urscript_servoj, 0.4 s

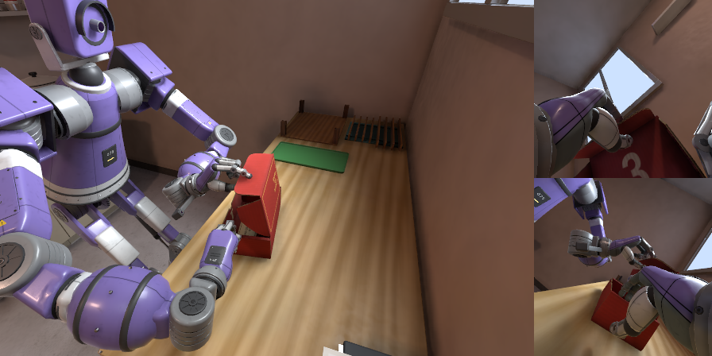R joints 84 38 -61 57 142 -85 -99, 518 -122 887, -12 63 -77, -16 75 64, 50, tips 15 14 125, 24 79 125, 6 79 125, -10 40 66. L joints 75 16 -89 106 -72 -99 85, 528 -12 1014, 97 19 -13, -13 -3 -99, 8, tips 15 -30 124, 15 -62 125, 6 -44 76, -10 -40 66. Torso joints 403. Base. Camera 756 -445 1372, -30 75 -59, 93 36 -2
servoj([1.4619, 0.6647, -1.0610, 1.0018, 2.4733, -1.4845, -1.7268]) # right
rq_move(122) # right
set_thumb([0.015, 0.014, 0.125]) # right
set_index([0.024, 0.079, 0.125]) # right
set_middle([0.006, 0.079, 0.125]) # right
set_ring([-0.010, 0.040, 0.066]) # right
servoj([1.3176, 0.2823, -1.5560, 1.8438, -1.2628, -1.7200, 1.4825]) # left
rq_move(233) # left
set_thumb([0.015, -0.030, 0.124]) # left
set_index([0.015, -0.062, 0.125]) # left
set_middle([0.006, -0.044, 0.076]) # left
set_ring([-0.010, -0.040, 0.066]) # left
set_torso([0.403])
set_base([0.000, 0.000, 0.0000])

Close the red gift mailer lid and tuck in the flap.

servoj([1.4628, 0.6613, -1.0754, 0.9941, 2.4484, -1.4728, -1.7225]) # right
rq_move(161) # right
set_index([0.023, 0.079, 0.125]) # right
set_middle([0.005, 0.059, 0.120]) # right
servoj([1.3297, 0.2417, -1.2902, 2.1479, -0.8851, -1.7071, 1.1090]) # left
rq_move(181) # left
set_thumb([0.015, -0.018, 0.124]) # left
set_index([0.015, -0.077, 0.124]) # left
set_middle([0.006, -0.044, 0.075]) # left
set_base([0.000, 0.000, 0.0001])
